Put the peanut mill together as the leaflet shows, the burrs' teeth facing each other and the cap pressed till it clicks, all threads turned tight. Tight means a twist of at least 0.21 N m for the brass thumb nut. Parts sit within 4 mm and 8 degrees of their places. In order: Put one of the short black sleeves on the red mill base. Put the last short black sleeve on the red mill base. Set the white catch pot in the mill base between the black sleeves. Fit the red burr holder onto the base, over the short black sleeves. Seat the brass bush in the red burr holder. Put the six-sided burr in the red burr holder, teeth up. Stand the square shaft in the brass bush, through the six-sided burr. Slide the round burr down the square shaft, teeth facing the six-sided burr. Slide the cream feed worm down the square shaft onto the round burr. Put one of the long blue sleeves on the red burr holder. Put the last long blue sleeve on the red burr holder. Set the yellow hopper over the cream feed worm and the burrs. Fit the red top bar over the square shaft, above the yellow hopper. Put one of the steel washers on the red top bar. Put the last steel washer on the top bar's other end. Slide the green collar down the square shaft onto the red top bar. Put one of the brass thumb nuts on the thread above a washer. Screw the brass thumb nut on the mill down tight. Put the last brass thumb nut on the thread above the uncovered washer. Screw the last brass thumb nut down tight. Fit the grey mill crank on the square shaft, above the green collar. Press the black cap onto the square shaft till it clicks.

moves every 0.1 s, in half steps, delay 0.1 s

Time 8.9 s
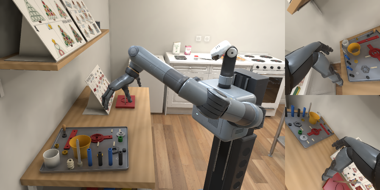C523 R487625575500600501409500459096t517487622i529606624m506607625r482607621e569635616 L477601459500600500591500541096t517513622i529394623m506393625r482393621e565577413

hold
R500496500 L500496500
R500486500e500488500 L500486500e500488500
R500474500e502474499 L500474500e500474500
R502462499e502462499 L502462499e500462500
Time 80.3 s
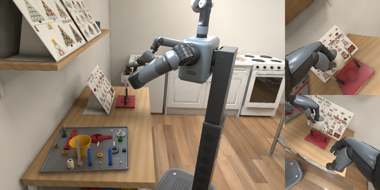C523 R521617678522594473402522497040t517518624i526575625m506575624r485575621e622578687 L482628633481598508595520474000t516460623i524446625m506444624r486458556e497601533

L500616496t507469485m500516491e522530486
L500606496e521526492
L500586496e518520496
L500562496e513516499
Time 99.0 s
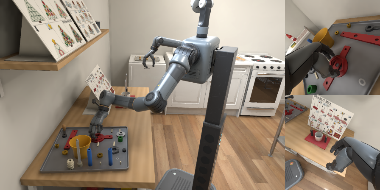C523 R520617678522594473402522497040t517518624i526575625m506575624r485575621e622578687 L440676507501600499533501594052t517487624i527419625m506419625r487460567e521609480

L500512500
L500510500
L500508500
L500508500
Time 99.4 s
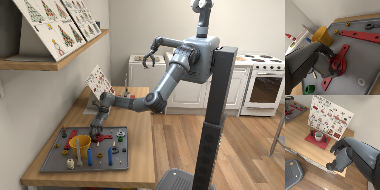C523 R520617678522594473402522497040t517518624i526575625m506575624r485575621e622578687 L440678507501600499533501594052t517487624i527419625m506419625r487460567e521609481

L500510500
L500512500
hold
hold
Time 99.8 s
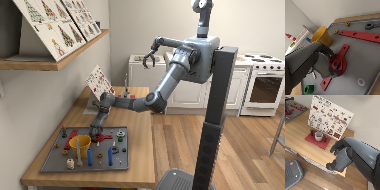C523 R521617678522594473402522497040t517518624i526575625m506575624r485575621e622578687 L440678507500600498533502594053t517488624i527419625m506419624r487460567e521610481

Lt500499500i500503500m500503501
L500512500i500505500m500505501
L500514500
L501516502t500499500i500505500m500505500
Lt500499500i500505500m500505500
L502518503
Lt500499500i500505500
Li499506500m500505500
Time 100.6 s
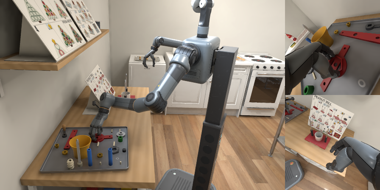C523 R521617678522594473402522497040t517518624i526575625m506575624r485575621e622578687 L440678506499600497533503594052t517491623i526423625m506421624r487460567e521610482

hold
hold
Li499507499m500501500
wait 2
Li500501500m500501500
Lt501491500i500504500m500503500r500500499
Lr500500498
Lt500493500i500505499m500504499r500500497
L502520503503500498500m500505499
hold
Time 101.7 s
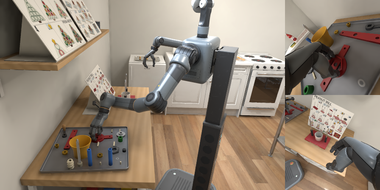C523 R521617678522594473402522497040t517518624i526575625m506575624r485575621e622578687 L440678507499600497533503594049t517488624i526424625m506421625r487460565e521610482

L502518503
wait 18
Lt502494500
hold
hold
hold
hold
hold
hold
hold
L498506501502500499500
L502508503
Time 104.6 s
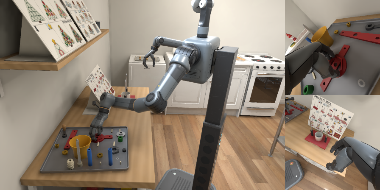C523 R521617678522594473402522497040t517518624i526575625m506575624r485575621e622578687 L440678507499600498532502595049t517488624i526424625m506422624r487460564e521610481

L502502503503500498500t500493500m500503500
L502492503
L503484501t500492499i500505499m500503499r500499499
L502480499t500491499i499507500m500505500
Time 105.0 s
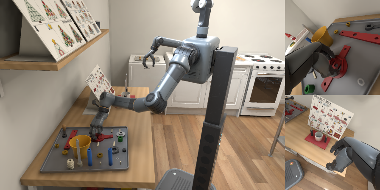C523 R520617678522594473402522497040t517518624i526575625m506575624r485575621e622578687 L440677507500600500533500595041t517483624i526428624m506424624r487460564e521610481

L502480499t500491499i499506500m500506500r500499498
L500482500t500500501i500499501m500500501r500501504
Lt500498501i500502501m500503501r500501504
Lt500498501i500503501m500504501
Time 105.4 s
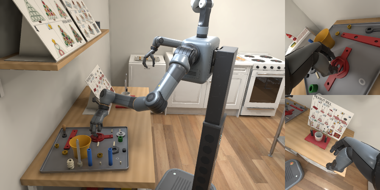C523 R521617678522594473402522497040t517518624i526575625m506575624r485575621e622578687 L440673507500600500532501595030t517477623i525432624m506428624r487460564e521609480

R500500500 L500500500t500495500m500505500
Lt500495500i499507500m500506500
Lt500495500i499507500m500506500
Lt500496500i499507500
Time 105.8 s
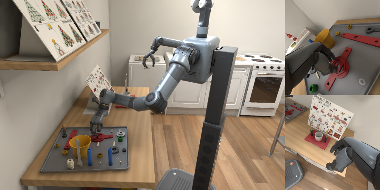C523 R520617678522594473402522497040t517518624i526575625m506575624r485575621e622578687 L440673507500600499532500595020t517472624i525438625m506434625r487460567e521609480

Lt500495500i499507500m500506500
Lt500495500i499507500m500506500
Lt500495500i499506499m500506500
Lt500495500m500506500
